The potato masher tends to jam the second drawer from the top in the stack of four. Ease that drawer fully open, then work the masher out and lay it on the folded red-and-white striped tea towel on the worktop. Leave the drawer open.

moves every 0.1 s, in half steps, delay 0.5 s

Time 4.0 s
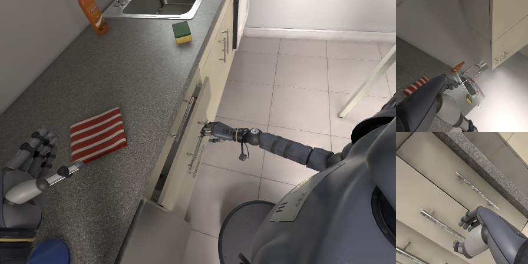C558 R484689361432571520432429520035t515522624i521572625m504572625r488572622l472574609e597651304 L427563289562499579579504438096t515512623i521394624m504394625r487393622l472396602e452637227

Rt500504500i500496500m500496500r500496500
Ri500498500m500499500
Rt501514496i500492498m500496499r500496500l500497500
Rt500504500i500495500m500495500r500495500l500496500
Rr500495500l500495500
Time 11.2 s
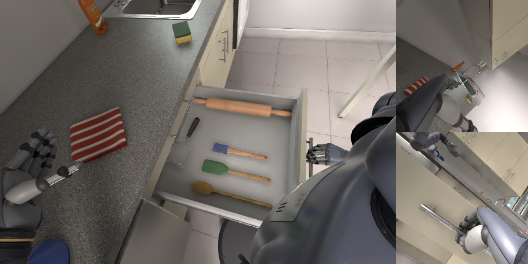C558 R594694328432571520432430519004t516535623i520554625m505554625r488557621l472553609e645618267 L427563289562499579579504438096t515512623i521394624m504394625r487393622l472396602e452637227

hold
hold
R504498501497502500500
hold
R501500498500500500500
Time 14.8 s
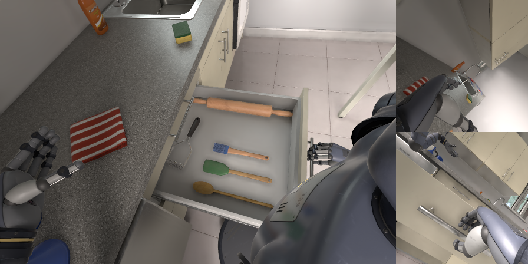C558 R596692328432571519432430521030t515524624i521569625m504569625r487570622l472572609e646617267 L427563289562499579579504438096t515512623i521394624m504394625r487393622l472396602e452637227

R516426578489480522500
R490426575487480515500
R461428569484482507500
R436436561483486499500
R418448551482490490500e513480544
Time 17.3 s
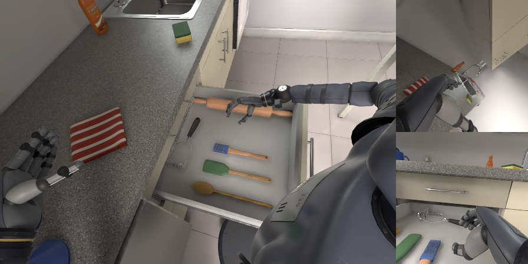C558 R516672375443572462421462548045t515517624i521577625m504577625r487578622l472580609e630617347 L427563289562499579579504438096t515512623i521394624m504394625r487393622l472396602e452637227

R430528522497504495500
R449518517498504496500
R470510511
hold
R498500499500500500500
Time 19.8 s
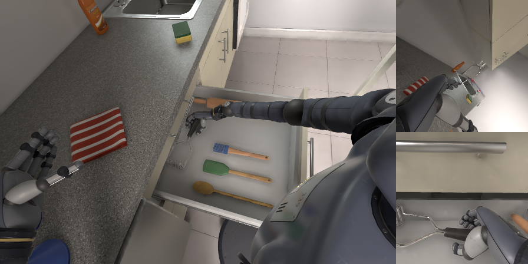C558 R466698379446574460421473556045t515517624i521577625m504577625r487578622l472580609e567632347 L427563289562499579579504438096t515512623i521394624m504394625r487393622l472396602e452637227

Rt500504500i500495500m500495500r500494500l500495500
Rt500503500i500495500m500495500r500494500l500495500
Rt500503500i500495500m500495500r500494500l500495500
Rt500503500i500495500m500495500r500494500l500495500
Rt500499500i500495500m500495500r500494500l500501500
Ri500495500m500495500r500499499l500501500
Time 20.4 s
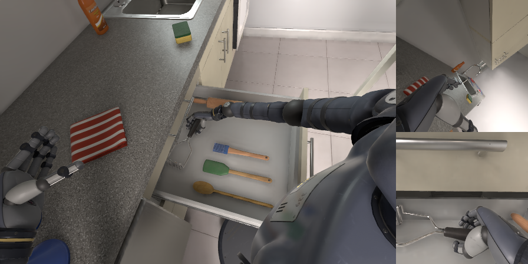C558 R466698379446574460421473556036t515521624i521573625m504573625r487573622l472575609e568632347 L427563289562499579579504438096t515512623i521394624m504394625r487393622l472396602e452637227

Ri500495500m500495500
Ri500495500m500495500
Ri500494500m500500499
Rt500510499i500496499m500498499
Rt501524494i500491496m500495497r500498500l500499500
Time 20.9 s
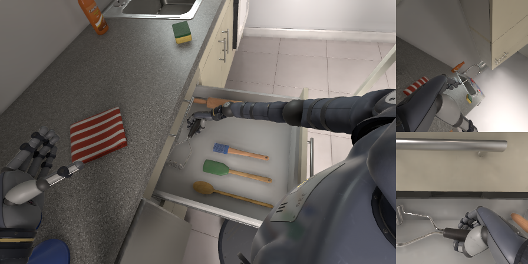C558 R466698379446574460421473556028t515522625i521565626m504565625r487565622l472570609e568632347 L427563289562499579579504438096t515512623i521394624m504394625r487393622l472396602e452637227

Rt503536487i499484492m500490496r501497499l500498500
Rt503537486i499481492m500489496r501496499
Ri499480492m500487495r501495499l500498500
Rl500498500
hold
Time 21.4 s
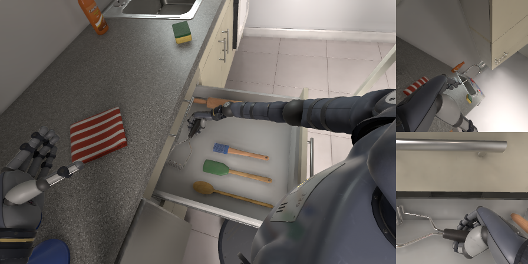C558 R466698379446574460421473556025t516521625i521560626m504563625r487565621l472571609e568632347 L427563289562499579579504438096t515512623i521394624m504394625r487393622l472396602e452637227

R498500499r500495498l500498500
hold
R500498500
R503486500
R510472498t504536486l501498500
R526464493500502500500
R544464487
R562470482r500497500l500498500
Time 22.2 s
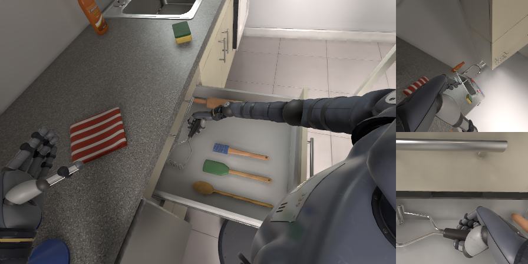C558 R466698379446574459421473555022t515524624i522560625m503562626r488564621l472569609e568632347 L427563289562499579579504438096t515512623i521394624m504394625r487393622l472396602e452637227

R570474478
R575472476
R572462476t502536486r500497499l500498499
R570456478
R565454478
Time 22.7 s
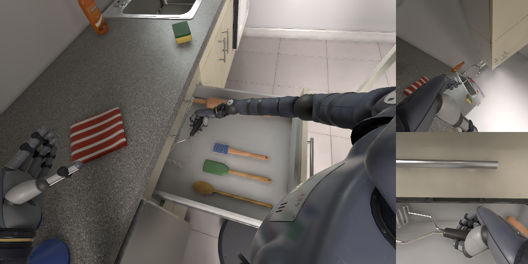C558 R473691377446574460422473556022t517524624i522560625m503561625r488562620l473567609e585629353 L427563289562499579579504438096t515512623i521394624m504394625r487393622l472396602e452637227

R550462484
R532474490
R515488494
R504496498
hold
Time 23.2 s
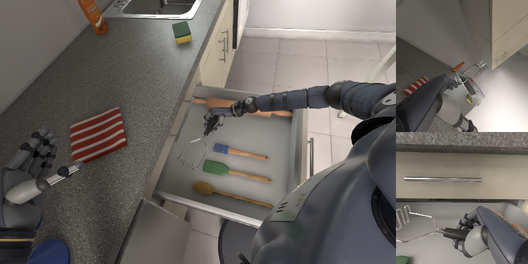C558 R490683372446574460422473556021t517524624i522560625m503561625r487562621l473565609e605623356 L427563289562499579579504438096t515512623i521394624m504394625r487393622l472396602e452637227

hold
R499486492
R499470479499498502500t501536485i498480491
R498448465499496504500
R496430452499496504500
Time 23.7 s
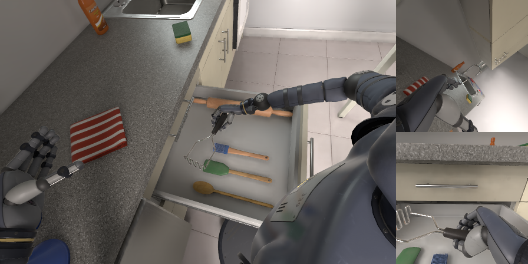C558 R498677369446574460422473556021t517524624i522560625m503561625r487561621l473565609e614617357 L427563289562499579579504438096t515512623i521394624m504394625r487393622l472396602e452637227

R494416445497496503500
R494408445496496505500
R492404447495494503500e495418535
R492404447495492503500e491420529
R490402453493490502500e487420525
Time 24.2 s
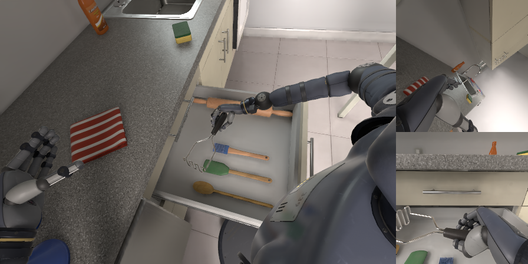C558 R498669364445573459421472555021t517524624i525559625m503561625r487561621l473565609e615612360 L427563289562499579579504438096t515512623i521394624m504394625r487393622l472396602e452637227

R485398459492490504500e484418523
R477396465492490504500e475416521
R472398471493488502500i495480491m502488495r501497499l501500500e467418517
R460398480493486499500e459418512
R448404488493486499500e446420512
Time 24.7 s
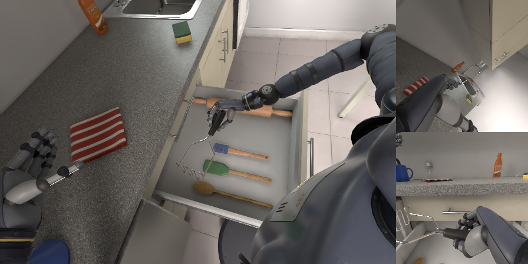C558 R496644350445570454420471552021t516524624i525559625m503561625r487561621l473565609e615589370 L427563289562499579579504438096t515512623i521394624m504394625r487393622l472396602e452637227

R430414496494488501500i498480492l499500500e431430510
R418424502497490500500
R407440506498492499500
R398454506
R394468505503498500500
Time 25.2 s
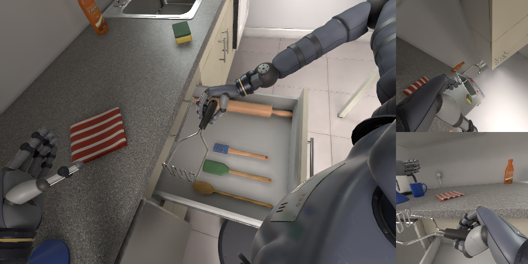C558 R487615341451565442414474544021t515524624i521559625m505561625r488561621l474565609e604563376 L427563289562499579579504438096t515512623i521394624m504394625r487393622l472396602e452637227

R393476507506500499500
R391482508506504499500
R390488507506504499500
R391494506506506499500
R391500508507508498500
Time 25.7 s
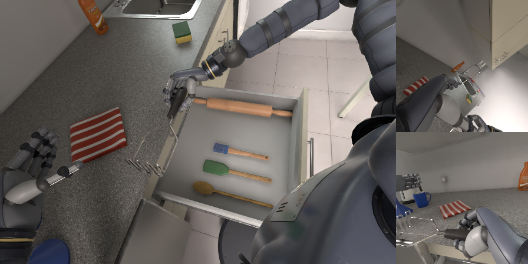C558 R465601342455565439411476539021t515524624i522559625m505561625r488561621l473565609e585552377 L427563289562499579579504438096t515512623i521394624m504394625r487393622l472396602e452637227

R391504508508508499500
R391506508508510499500
R400508508507510498500t504536486i498480491m500489495r500498500l500499500
R413506508507510498500
R435506506507508498500
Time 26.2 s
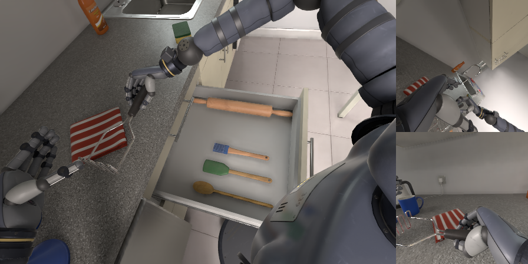C558 R433598344455569444412475540021t515524624i522559625m505561625r488561621l473565609e552547368 L427563289562499579579504438096t515512623i521394624m504394625r487393622l472396602e452637227

R459504505i496479490m500488495r500497499
R482502506
R496502505502502501500t505537485i494479489
Ri490481490l501499500
Rt506529490i493487494m500488495l500499500
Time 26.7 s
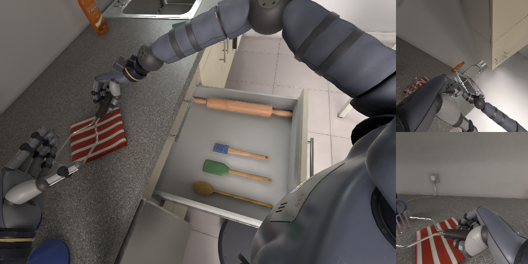C558 R408599346453574452414474544021t515524624i525558625m505562625r488561621l473565609e528549353 L427563289562499579579504438096t515512623i521394624m504394625r487393622l472396602e452637227

Rt507525492i499491497m500489496
Rl499500500
Rm501490495r501499500
R502502501
hold
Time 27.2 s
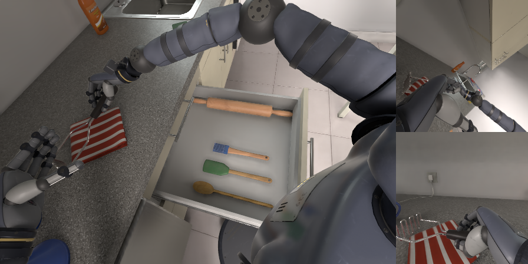C558 R406599347452574453415473545019t513525624i521556624m504562626r487560621l473564609e526551351 L427563289562499579579504438096t515512623i521394624m504394625r487393622l472396602e452637227

hold
hold
R500502500
R500506500
R498510499
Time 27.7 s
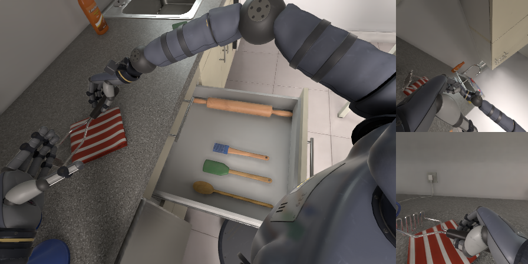C558 R406600347451574453415473545019t516526624i521557625m504562626r488559621l472564609e526551351 L427563289562499579579504438096t515512623i521394624m504394625r487393622l472396602e452637227

R498512499
R498512499
R499512502
R499512502
R500512500t501524492r500498500
R500512500
R500510500
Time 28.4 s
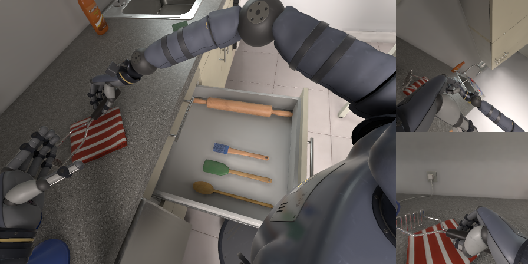C558 R406602347451574453415473545019t517526624i521557625m504562626r488559621l472564609e526552351 L427563289562499579579504438096t515512623i521394624m504394625r487393622l472396602e452637227

R499510502t499524492r500498499
R499512502
R500512500
R500512500
R500512500
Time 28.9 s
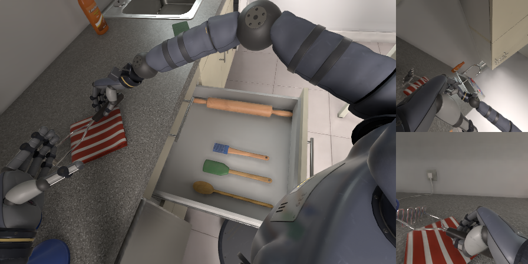C558 R405605347452574453415473545018t518526624i520557625m505561625r488558621l472564609e525555351 L427563289562499579579504438096t515512623i521394624m504394625r487393622l472396602e452637227

R500512500
R498512499
R499512502t498524492i499491496r500497499
R499512502
R499514502t498525491i500490496m500490495
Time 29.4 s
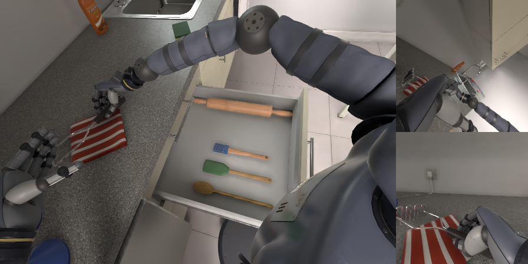C558 R405608347451574453415473545018t518526624i520557625m505561625r488558621l472564609e525558351 L427563289562499579579504438096t515512623i521394624m504394625r487393622l472396602e452637227

R498516499t499529490i500488496m500489495r500496498l500499500
R500498500t500533487i500486495m500487494r501495498
Ri499485494
Rl500499500
Rt499533486
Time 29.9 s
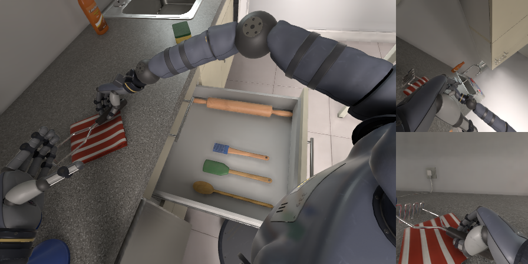C558 R405610347451573453415473545018t517526624i520557624m505561625r488559621l472564609e525560351 L427563289562499579579504438096t515512623i521394624m504394625r487393622l472396602e452637227

Ri500486495
hold
R500502500t499522493i500491497m500492497r500497499
Rt499505499i500498499m500498499r500499500
R500500500t500499500i500501500m500501500r500501500l500501500
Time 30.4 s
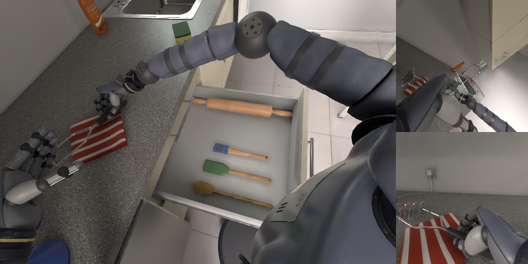C558 R405611347451574453415473545018t517526624i519557624m504561625r488558621l473563609e525560351 L427563289562499579579504438096t515512623i521394624m504394625r487393622l472396602e452637227

Rt500498500i500503500m500502500r500502500l500503500
Rt500497500i499504500m500503500r500504500l500504500
Rt500496499i499508500m500507499r500507500l500508500
Rt499494500i500514501m500509500r500509500l500509500
Rt499498500i501513501m500507500r500510500l500508500
Rt499500501i502507501
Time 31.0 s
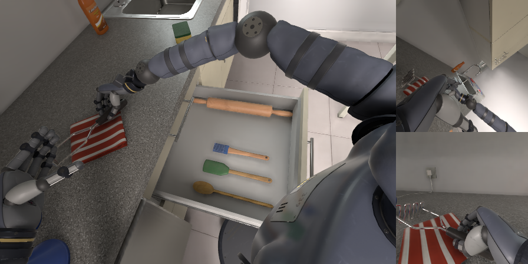C558 R405610347451574453415473545021t517524624i520558624m504562626r488560622l473563609e525560351 L427563289562499579579504438096t515512623i521394624m504394625r487393622l472396602e452637227

Ri501501500
Ri501499500
R500498500t499501500
hold
R500496500
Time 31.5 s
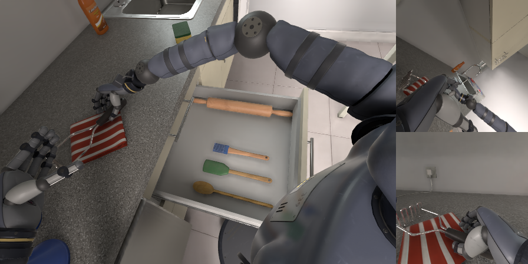C558 R405611347452574453415473545038t516519624i520573625m504572625r488571622l473574609e524560351 L427563289562499579579504438096t515512623i521394624m504394625r487393622l472396602e452637227

hold
R501494498
R503492500t500499500i500501500m500501500r500501500l500501501
R505482504
R508472506t500497500i500503500m500504500r500503500l500503500
R515460507i500503500m500503500
R524456502t500495500i500505500m500505500r500505500l500505500
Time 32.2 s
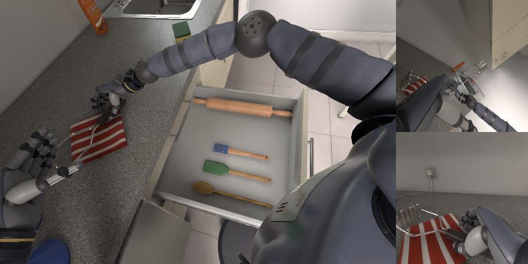C558 R405610347452574453415473545037t515521625i521572625m504572625r488573622l473575609e524559351 L427563289562499579579504438096t515512623i521394624m504394625r487393622l472396602e452637227

R539452491t500494500i500506500m500505500r500506500l500506500
R554452482
R562452476t500492500i500508500m500508500r500508500l500507500
R563454474t500496500i500504500m500504500r500504500l500504500
R559458476t500491500i500509500m500509500r500509500l500505500
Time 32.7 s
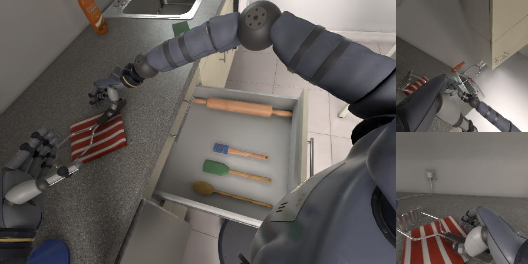C558 R406604348452574453415473545042t515519625i521575625m504575626r488575622l473577609e526554352 L427563289562499579579504438096t515512623i521394624m504394625r487393622l472396602e452637227

R551464480t500496500i500503500m500504500r500504500l500503500
R536474485t500493500i500507500m500507500r500507500l500504499
R523482491l500504498
R511492496
Ri500501500
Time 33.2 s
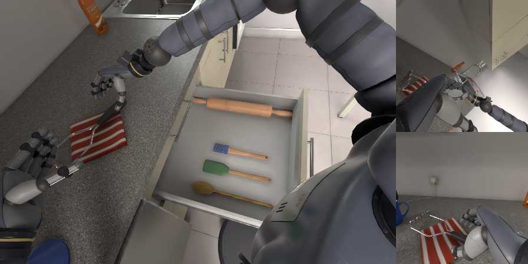C558 R420592344451574453415473546059t515510625i521584625m504584626r488585622l473587609e539537357 L427563289562499579579504438096t515512623i521394624m504394625r487393622l472396602e452637227

hold
hold
hold
hold
R501498498
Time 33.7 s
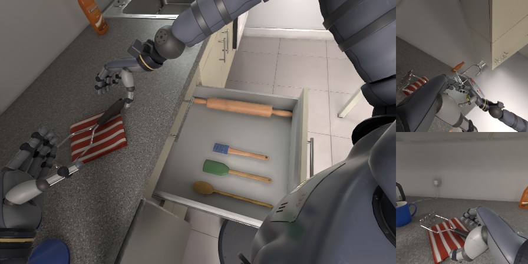C558 R429586340451574453415473545075t515502625i521592625m504592626r488592622l473590609e547529357 L427563289562499579579504438096t515512623i521394624m504394625r487393622l472396602e452637227

hold
R500498500
hold
hold
hold
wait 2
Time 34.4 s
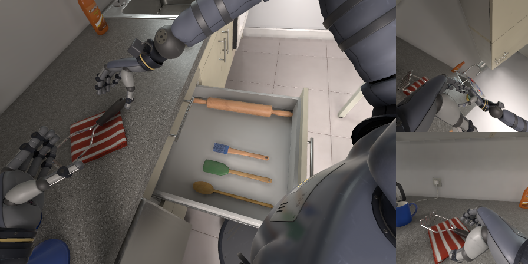C558 R429585340452574453415473545075t515502625i521592625m504592626r488592622l473590609e547529357 L427563289562499579579504438096t515512623i521394624m504394625r487393622l472396602e452637227

hold
hold
hold
hold
hold
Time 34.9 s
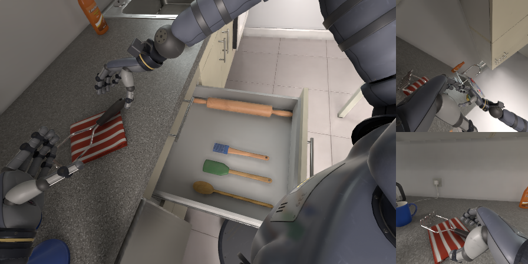C558 R429585340452574453415473545075t515502625i521592625m504592626r488592622l473590609e547529357 L427563289562499579579504438096t515512623i521394624m504394625r487393622l472396602e452637227

hold
hold
hold
hold
hold
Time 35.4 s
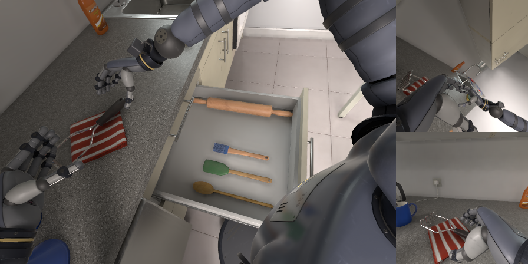C558 R429585340452574453415473545075t515502625i521592625m504592626r488592622l473590609e547529357 L427563289562499579579504438096t515512623i521394624m504394625r487393622l472396602e452637227

done
